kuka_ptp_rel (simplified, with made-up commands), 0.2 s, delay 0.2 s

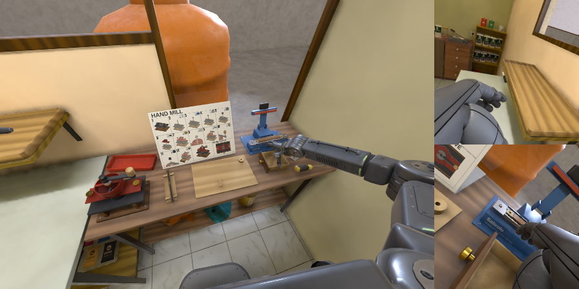R joints 63 64 -89 87 53 -35 41, 561 -370 84, -1 0 -100, 100 2 -1, 81, tips 12 -31 89, 17 110 90, 4 110 91, -11 110 88, -26 105 70. L joints 13 142 -4 142 -111 78 6, 398 419 482, 79 25 -56, 30 -95 0, 81, tips 13 10 103, 18 -89 104, 3 -89 105, -11 -90 102, -24 -88 86. Torso joints 777. Base. Head -9 46. Camera 132 -13 669, 69 -10 -72, -15 -99 0

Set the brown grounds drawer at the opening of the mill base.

R: PTP_REL {A1 -1.44, A2 -1.45, A3 -0.01, A4 -2.33, A5 -0.78, A6 1.63, A7 0.25}
L: PTP_REL {A1 0.12, A2 0.01, A3 -0.03, A4 0.08, A5 0.02, A6 0.01, A7 -0.01}
